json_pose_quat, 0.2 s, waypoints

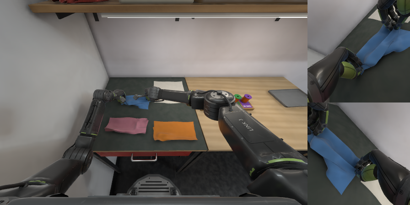R 633 39 838, 13 3 -99, 96 24 13, 0, tips 16 43 123, 22 55 125, 4 53 124, -12 49 122, -28 52 110. L 613 220 838, 12 -3 -99, -96 25 -12, 0, tips 16 -44 122, 21 -59 125, 4 -58 124, -13 -55 122, -28 -56 109. Base. Head 0 49. Camera 103 1 1413, 66 0 -75, 0 -100 0
{"right": {"position": [0.633, 0.039, 0.838], "rotation": [0.042, 0.614, 0.787, 0.051], "gripper": 0.000, "thumb": [0.016, 0.043, 0.123], "index": [0.022, 0.055, 0.125], "middle": [0.004, 0.053, 0.124], "ring": [-0.012, 0.049, 0.122], "little": [-0.028, 0.052, 0.110]}, "left": {"position": [0.613, 0.220, 0.838], "rotation": [0.037, -0.612, 0.788, -0.050], "gripper": 0.000, "thumb": [0.016, -0.044, 0.122], "index": [0.021, -0.059, 0.125], "middle": [0.004, -0.058, 0.124], "ring": [-0.013, -0.055, 0.122], "little": [-0.028, -0.056, 0.109]}, "base": [0.000, 0.000, 0.000], "head": [-0.001, 0.850]}

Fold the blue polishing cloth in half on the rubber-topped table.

{"right": {"position": [0.632, 0.039, 0.844], "rotation": [0.042, 0.614, 0.787, 0.052], "thumb": [0.016, 0.052, 0.120], "index": [0.021, 0.047, 0.122], "middle": [0.004, 0.053, 0.123]}, "left": {"position": [0.613, 0.220, 0.844], "rotation": [0.036, -0.612, 0.788, -0.050], "thumb": [0.017, -0.050, 0.119], "index": [0.020, -0.053, 0.123], "middle": [0.004, -0.056, 0.124]}}
